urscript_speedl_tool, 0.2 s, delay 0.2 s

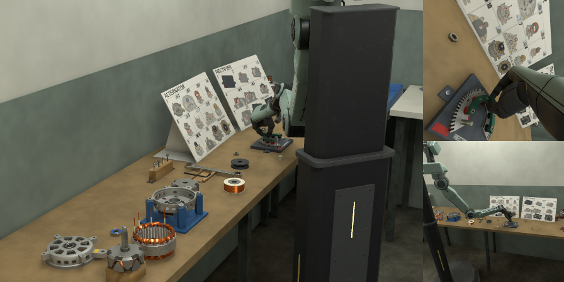R 229 834 2596, 22 87 44, -89 0 46, 0, tips 19 43 148, 21 72 150, 9 54 76, -14 52 68. Base. Camera 884, 0 32 95, 100 0 0

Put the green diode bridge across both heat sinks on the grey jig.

speedl(in_tool([0.000, 0.000, 0.000, 0.00, 0.00, 0.00]), a=5)
rq_move(247)
set_thumb([-0.002, -0.006, 0.001])
set_index([-0.001, 0.007, 0.001])
set_middle([0.000, 0.000, 0.000])
set_ring([0.000, 0.000, 0.000])
set_base([0.000, 0.000, 0.00])
